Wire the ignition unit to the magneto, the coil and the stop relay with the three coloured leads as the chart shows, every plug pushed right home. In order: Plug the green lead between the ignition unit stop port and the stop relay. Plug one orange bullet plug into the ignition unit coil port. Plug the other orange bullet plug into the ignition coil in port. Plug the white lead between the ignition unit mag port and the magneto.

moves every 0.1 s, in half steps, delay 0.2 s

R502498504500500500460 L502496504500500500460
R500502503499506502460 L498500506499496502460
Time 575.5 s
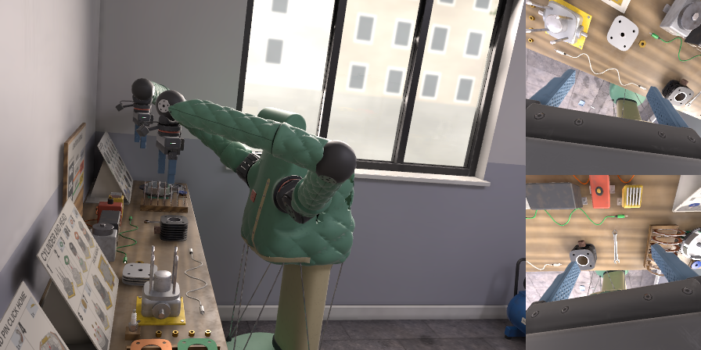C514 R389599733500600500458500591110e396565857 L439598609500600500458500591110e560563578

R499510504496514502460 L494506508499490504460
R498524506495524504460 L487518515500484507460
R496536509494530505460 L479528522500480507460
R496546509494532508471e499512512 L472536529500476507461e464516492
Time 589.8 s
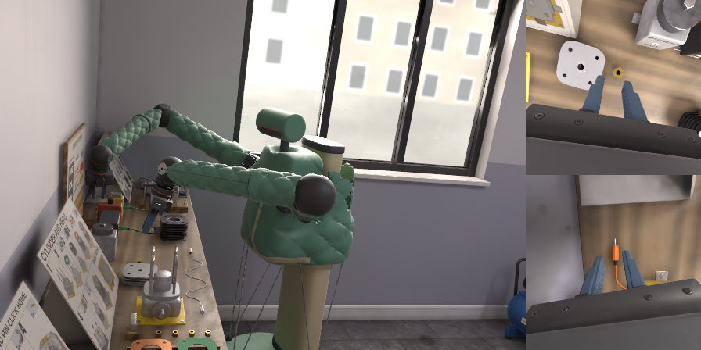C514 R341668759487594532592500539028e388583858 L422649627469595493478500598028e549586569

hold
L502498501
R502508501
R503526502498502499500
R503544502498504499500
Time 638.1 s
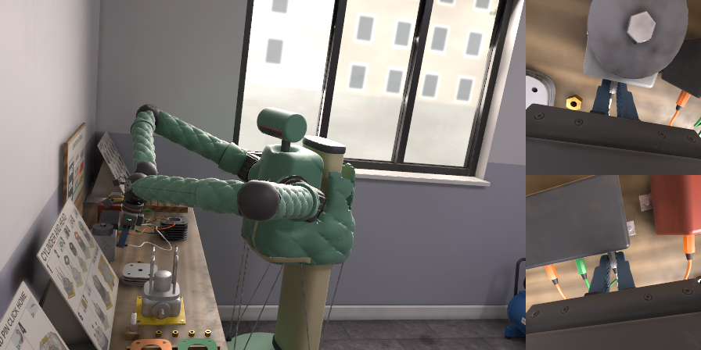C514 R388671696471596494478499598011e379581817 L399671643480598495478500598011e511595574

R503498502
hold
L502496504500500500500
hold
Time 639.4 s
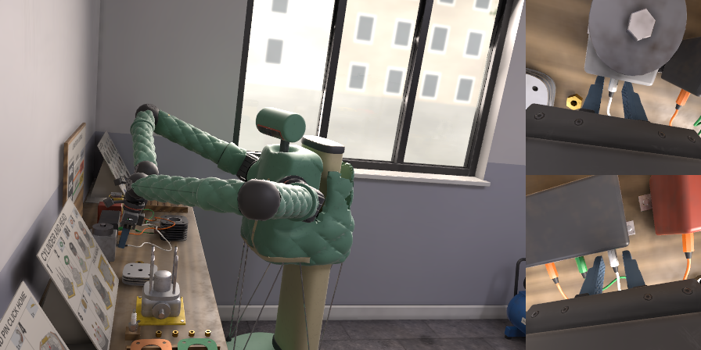C514 R388670696470595494478500598028e379580817 L400670643479598495478500598028e513594574

R571428518e517460504 L573428518
R575438519e514466500 L575438519
R558458514e510480497 L557458516
R535476510e505492496 L535478510
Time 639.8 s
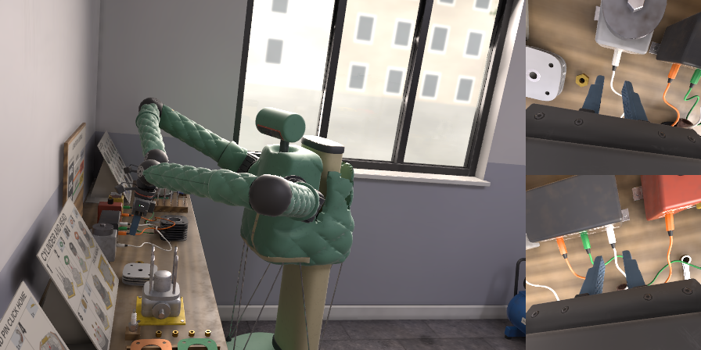C514 R398657698470595493478500598028e383572820 L410657646479598495478500598028e522589572

R515492506e500500493 L515490506
R505496503 L505494503
hold
hold
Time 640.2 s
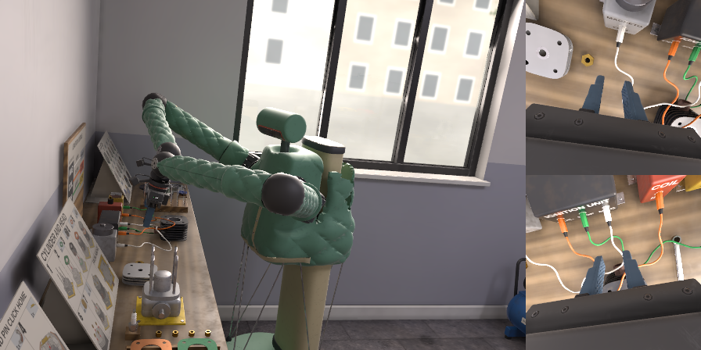C514 R407651700470595494478500598028e385568820 L418651648479598495478500598028e527588571

R503496502
hold
hold
hold
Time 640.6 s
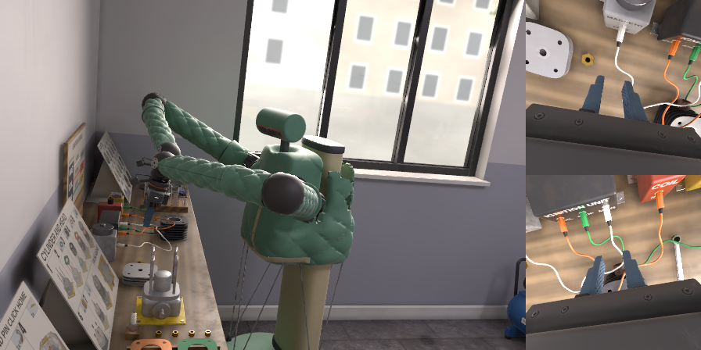C514 R407651700470595494478500598028e385567820 L419651647479598495478500598028e528587571

hold
hold
hold
hold
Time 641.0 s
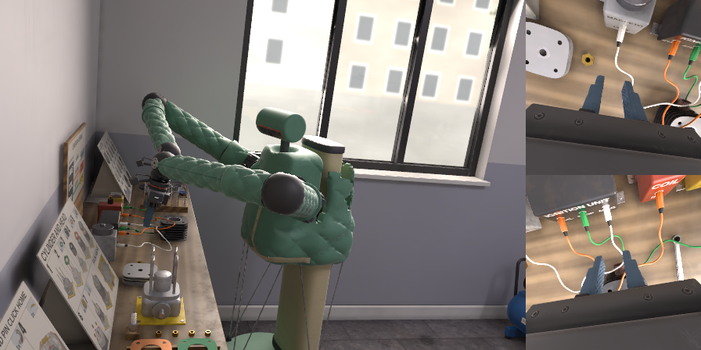C514 R407651700470595494478500598028e385567820 L419651647479598495478500598028e528587571

hold
hold
hold
hold
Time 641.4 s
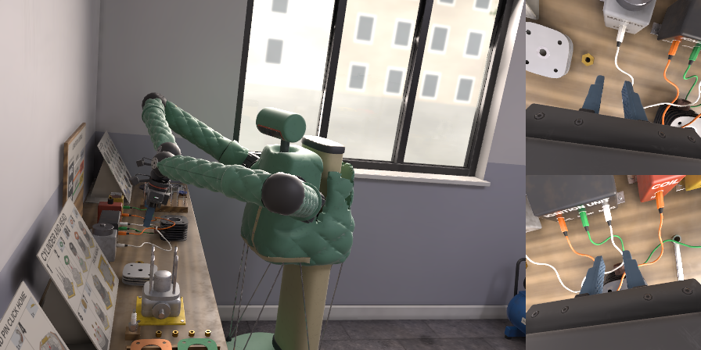C514 R407651700470595494478500598028e385567820 L419651647479598495478500598028e528587571

done
